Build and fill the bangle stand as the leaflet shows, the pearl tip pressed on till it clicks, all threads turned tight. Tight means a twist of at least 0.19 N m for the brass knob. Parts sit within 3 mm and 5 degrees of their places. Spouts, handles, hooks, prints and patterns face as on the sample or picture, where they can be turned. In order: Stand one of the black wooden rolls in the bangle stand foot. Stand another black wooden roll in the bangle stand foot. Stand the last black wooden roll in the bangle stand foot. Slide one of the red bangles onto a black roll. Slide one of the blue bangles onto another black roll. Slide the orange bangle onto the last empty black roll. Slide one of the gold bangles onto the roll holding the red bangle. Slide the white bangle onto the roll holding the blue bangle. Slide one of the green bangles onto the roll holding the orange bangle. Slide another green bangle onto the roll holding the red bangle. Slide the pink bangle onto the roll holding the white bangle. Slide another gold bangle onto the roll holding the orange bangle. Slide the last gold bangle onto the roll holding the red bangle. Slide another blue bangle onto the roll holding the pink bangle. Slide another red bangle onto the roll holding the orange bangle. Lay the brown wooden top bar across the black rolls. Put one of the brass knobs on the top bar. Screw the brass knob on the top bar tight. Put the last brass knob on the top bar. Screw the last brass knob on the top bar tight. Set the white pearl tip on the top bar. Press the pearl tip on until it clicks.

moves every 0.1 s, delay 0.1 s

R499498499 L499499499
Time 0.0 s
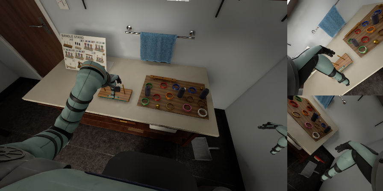C552 R626618284500600500518500598080t513490603i518589604m503590605e612596193 L467605342500600500482500402081t513510603i518411604m503410605e418610287 E510551

L495494498
L488487497
L480479496e478484507
L474473494e459470510
L469468493e448457508
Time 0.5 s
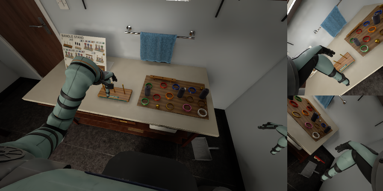C552 R626618284500600500518500598080t513490603i518589604m503590605e612596193 L461599340500600500482500402081t513510603i518411604m503410605e413607288 E510551

L465464492
L463462491
L463461491
L464461491e471467489
L464462492e476471488
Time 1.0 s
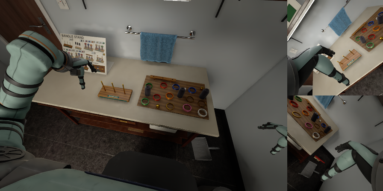C552 R626618284500600500518500598080t513490603i518589604m503590605e612596193 L442579336500600500482500402081t513510603i518411604m503410605e389585288 E510551

L464462492e478471486
L465463492e481472486
L468466493e484476486
L473471494e487478487
L479477495e488479486
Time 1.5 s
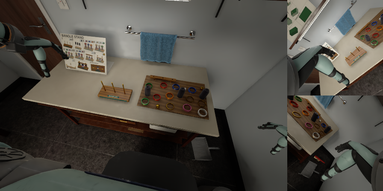C552 R626618284500600500518500598080t513490603i518589604m503590605e612596193 L424560332500600500482500402081t513510603i518411604m503410605e378570281 E510551

L485484496e491484488
L491490497e496492494
L496495499e499498499
Le500499500
hold
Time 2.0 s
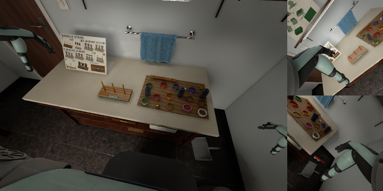C552 R626618284500600500518500598080t513490603i518589604m503590605e612596193 L418554331500600500482500402081t513510603i518411604m503410605e374563276 E510551

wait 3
L500498499
hold
L500498499
hold
hold
R500499500
R499498504501499499500
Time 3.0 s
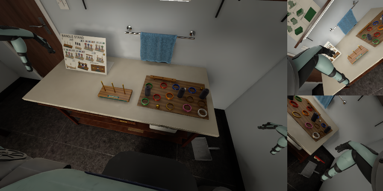C552 R626618284500600500518500598080t513490603i518589604m503590605e612596193 L418554331500600500482500402081t513510603i518411604m503410605e374563276 E510551

R498497512504497497500
R495495523507494495500e503505513
R491491535510491493500e507504520
R487487547513488490500e507506528
R482481557517485486500e507507536
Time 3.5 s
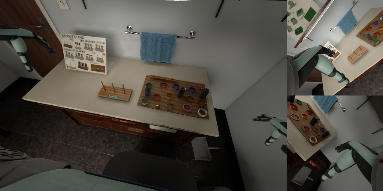C552 R624616295507599510509490599080t513490603i518589604m503590605e614598199 L418553331500600500482500402081t513510603i518411604m503410605e374562276 E510551

R476472565521482481500e507506542
R467462571525480477500e507504548
R456450573529477473500e506499553
R446440570532475467500e505495557
R438431565536474458500e503489560
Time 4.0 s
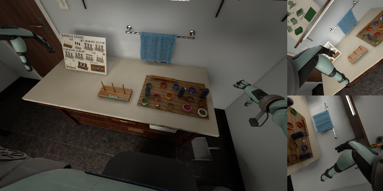C552 R609598333531578554465457583080t513490603i518589604m503590605e618600224 L418553331500600500482500402081t513510603i518411604m503410605e374562276 E510551

R431425556540475446500e501483562
R425421544544479436500
R415422529548482429500
R403428512553484425500
R395442495558484424500
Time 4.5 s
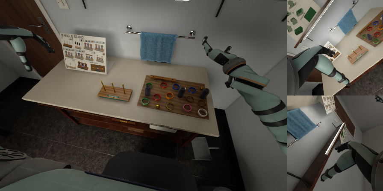C553 R570555362529476593404495529080t513490603i518589604m503590605e618588257 L418553331500600500482500402081t513510603i518411604m503410605e374562275 E510551

R393463479562484424500
R399487469565483426500
R414512466565482427500
R435533469564480429500e485441529
R461547478561478432500e483442523
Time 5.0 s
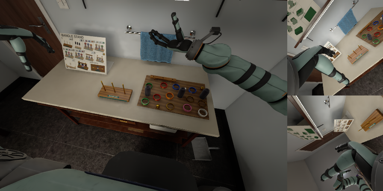C553 R512540350423438512453568556080t513490603i518589604m503590605e611563283 L418553330500600500482500402081t513510603i518411604m503410605e374562275 E510551

R487551491556478435500e483444516
R511547504549479438500e484448510
R529537515542481442500
R540525521535483447500
R544511523528486452500
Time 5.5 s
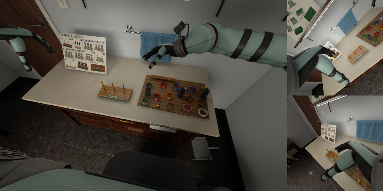C553 R508570346428563472480520596080t513490603i518589604m503590605e603534290 L418553330500600500482500402081t513510603i518411604m503410605e374562275 E510551

R543501522522489459500e486468499
R538494519517492467500e490477498
R531491515512494475500e491481498
R521493509508497484500e494489499
R510495503504499492500
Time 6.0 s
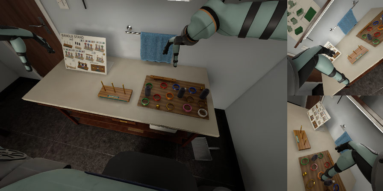C553 R532573359493600497468501595080t513490603i518589604m503590605e598518289 L418554331500600500482500402081t513510603i518411604m503410605e374562275 E510551

hold
hold
hold
hold
R500498498
R501497497
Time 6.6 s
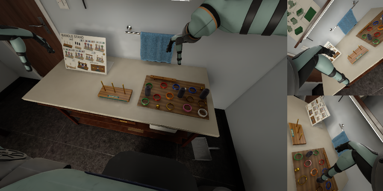C553 R534572360500600500467500594080t513490603i518589604m503590605e597516289 L418554331500600500482500402081t513510603i518411604m503410605e374562275 E510551

hold
hold
hold
R501501499 L501501499e497497495
R501506499e500509502 L501506499e493492486
R500512499e501516503 L501511499e491493483
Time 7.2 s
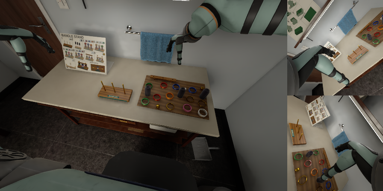C553 R535572360500600500467500594080t513490603i518589604m503590605e597516289 L418554331500600500482500402081t513510603i518411604m503410605e374561274 E510551

R501517499e502521504 L501516499e493498485
R501522499e503525505 L501521499e495506488
R501525499500500500500e503526506 L502524500500500500500e497512490
R501524499e503524506 L502524499e498514493
R501518499e502520504 L501518498e499514496
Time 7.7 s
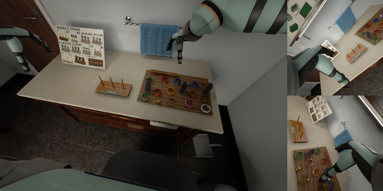C554 R534573357500600499467501594080t513490603i518589604m503590605e598517287 L417554327500600499482499402081t513510603i518411604m503410605e370552263 E510551

R501518498e503521504 L500517498e500516499
R501520498e503523505 L501520499e500519500
R501520499499500500500e503524506 L501520499e500519501
R501521500e504524506 L501521499e500520500
R501518499e503521505 L501517499499500500500e500518501
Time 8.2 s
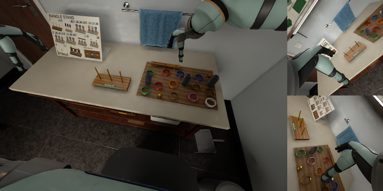C557 R533572352500600499467501594080t513490603i518589604m503590605e599516285 L416554322500600499482499402081t513510603i518411604m503410605e368550256 E510551

R501518498e504521505 L501517498e500518501
R501517498e504521505 L501517498e500519502
R501517499e504521505 L500517498e500519501
R500518499e504523506 L500518498e500520501
R500517498e504523506 L501517498e501520501
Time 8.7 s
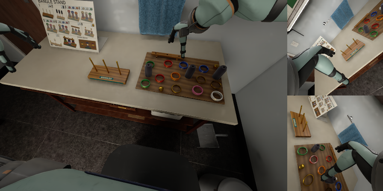C560 R532571346500600499467501594080t513490603i518589604m503590605e600515281 L415552316500600499482499402081t513510603i518411604m503410605e367548249 E510551

R501517498e505523506 L501517498e501520501
R501516498501500500500e505524506 L501516498501500500500e501520501
R501511498e505521505 L501512498e501517502
R501504497e503514504 L501505497e501508500
R500499497 Le500498497
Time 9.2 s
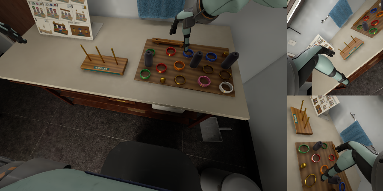C563 R530566337500600500466500594080t513490603i518589604m503590605e601513277 L413547307500600500482500402081t513510603i518411604m503410605e366545241 E510551

L500498497
R500498498
hold
hold
E497499
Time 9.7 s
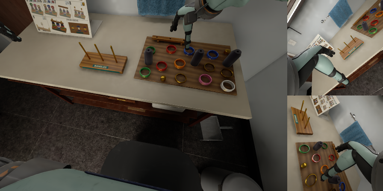C564 R529564336500600500466500594080t513490603i518589604m503590605e601512276 L413546306500600500482500402081t513510603i518411604m503410605e366543240 E510551

E480492
L501499498 E450479
E417465
E390454
E376448
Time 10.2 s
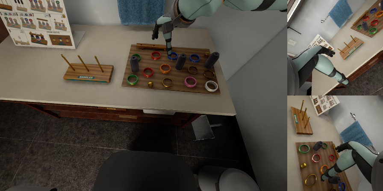C560 R511565338500600500451500587080t513490603i518589604m503590605e592513291 L402547289500600500499500400081t513510603i518411604m503410605e366544215 E500547

E379449
E398457
E431471
hold
hold
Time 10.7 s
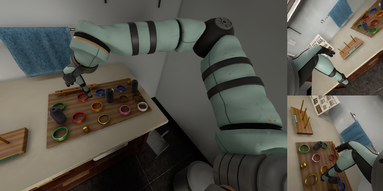C543 R452570323500600500411500546080t513490603i518589604m503590605e545518328 L387552221501600500554500416081t513510603i518411604m503410605e398549140 E466532

hold
hold
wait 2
R500500500
R494505500t500506501i500494501m500494500
R486512500t500511501i500489501m500488500
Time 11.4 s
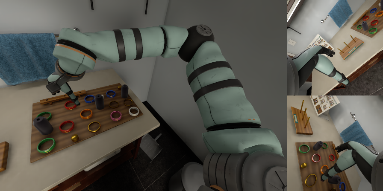C541 R447571320500600500409500541080t513490603i518589604m503590605e540519329 L388553215501600500558499419081t513510603i518411604m503410605e402549135 E463531

R477518500t500508501i500488501m500488500
R471522499500501501500t500505500i500496500m500495500
R466527499t500505500i500497500m500496500
R463530500501501501500t500506501i500497500m500498500
R463530499t501521500i500486500m500492500
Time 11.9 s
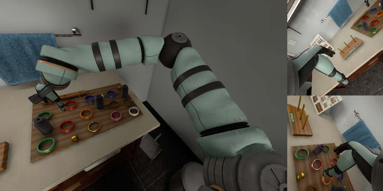C541 R433582320501600499409501542065t513500605i518578606m503578605e526526328 L388553215501600500558499419081t513510603i518411604m503410605e403549135 E463531

R465528499t500503500i500499500m500499500
R470525499500501501500t501517498i500490499m500494499
R476520499t499491499i500506500m500502500
R483513500
R489508500i500507500
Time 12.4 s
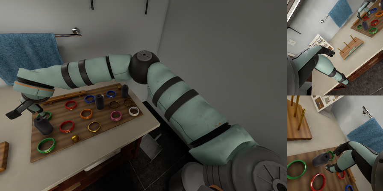C541 R414597320501600500410501543042t513515605i518568605m504572605e508537322 L388553215501600500558499419081t513510603i518411604m503410605e403549135 E463531

R495504500
hold
hold
R502498499
hold
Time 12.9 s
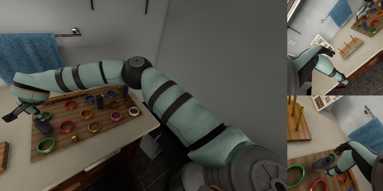C541 R411600320500600500410500543059t512504604i518575605m503575605e505540320 L388553215501600500558499419081t513510603i518411604m503410605e403549135 E463531

hold
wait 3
R501498501
hold
hold
hold
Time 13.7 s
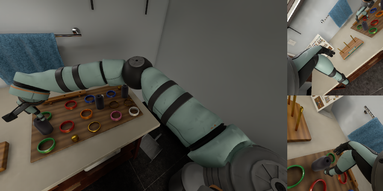C541 R411600320500600500410500543059t512504604i518575605m503575605e505540320 L388553215501600500558499419081t513510603i518411604m503410605e403549135 E463531

R501506499
R500513499
R501518500
R501520500
R501517499
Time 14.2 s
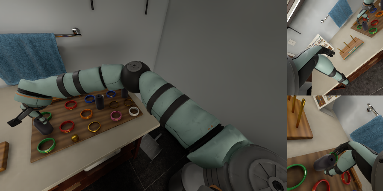C541 R411606320500600500410500543059t512504604i518575605m503575605e504543320 L388553215501600500558499419081t513510603i518411604m503410605e403549135 E463531

R502512499
R502505500
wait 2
Rt500504500i500498500m500497500
Rt500510500i500492500m500492500
Rt500513500i500488500m500488500
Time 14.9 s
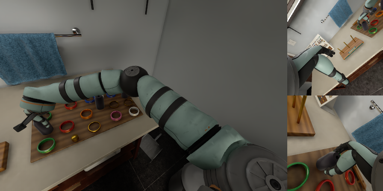C541 R410611320500600500410500543058t512504604i518575605m503575605e503547319 L388553215501600500558499419081t513510603i518411604m503410605e403549135 E463531

Rt500512500i500489500m500488500
Rt500501500i500499500m500499500
Rt501508499i500496499m500500499
Rt502518496i500490498m500498498
Rt502524494i499485497m500494498
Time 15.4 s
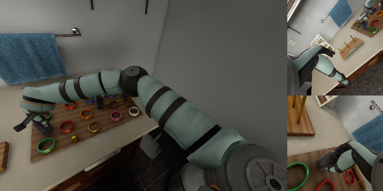C541 R410611320500600500410500543040t512513605i518566606m503565605e503547319 L388553215501600500558499419081t513510603i518411604m503410605e403549135 E463531

Rt502522495i499485497
Rt502523494i499482496m500491498
hold
hold
R501492499t502524494m501493499
